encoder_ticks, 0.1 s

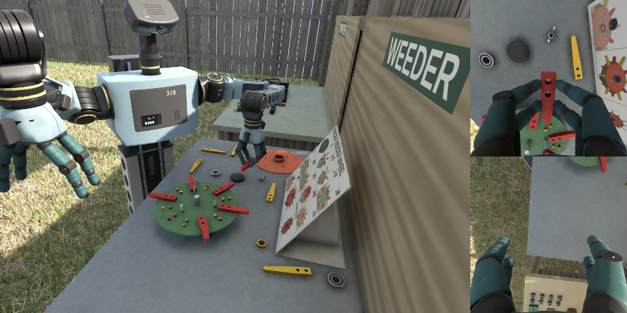R joints 135 43 -123 63 -62 105 144, 525 -357 359, 0 0 -100, 64 77 0, 112, tips 19 -66 131, 19 66 131, -19 66 131, -19 -66 131. L joints 71 74 -68 139 -90 97 87, 331 238 140, 0 1 -100, 92 39 0, 17, tips 19 16 131, 19 -17 131, -19 -17 131, -19 14 131. Torso joints 681. Base. Camera 1018 -340 619, -71 53 -46, 58 81 3
3581,2536,654,2766,1337,3240,3691,112,19,-66,131,19,66,131,-19,66,131,-19,-66,131,2861,2894,1275,3626,1020,3151,3033,17,19,16,131,19,-17,131,-19,-17,131,-19,14,131,681,0,0,2048

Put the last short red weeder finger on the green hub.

3582,2534,655,2761,1339,3244,3689,112,19,-66,131,19,66,131,-19,66,131,-19,-66,131,2887,2707,1248,3593,999,3187,3150,2,19,6,127,19,0,125,-19,-2,125,-19,-1,124,679,0,0,2048
